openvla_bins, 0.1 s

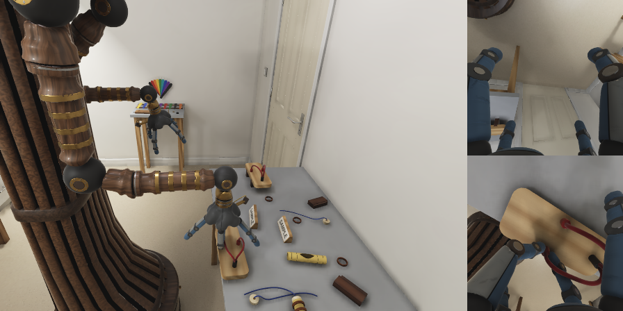R -45 325 938, -6 89 45, -7 45 -89, 9, tips 0 -13 178, 133 0 168, 0 16 178, -133 0 168. L -377 -97 1397, 13 72 69, -94 -14 32, 195, tips 0 110 179, 110 0 179, 0 -110 179, -110 0 179. Base. Camera 757, 6 -89 -45

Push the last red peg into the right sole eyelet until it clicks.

128 128 128 128 128 128 0 128 128 128 126 128 129 128 128 128 128 128 128 128 128 128 128 128 128 255 128 128 128 128 128 128 128 128 128 128 128 128 128 128 128
